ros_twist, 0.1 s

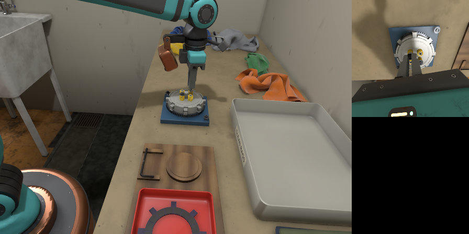R 719 7 106, -1 0 -100, -24 -97 0, 8. Camera 421 -573 460, 31 73 -61, 93 -37 4

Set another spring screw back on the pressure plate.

twist: {linear: {x: -0.002, y: 0.003, z: -0.022}, angular: {x: -0.02, y: -0.07, z: 0.01}}
gripper: {position: 0.000}
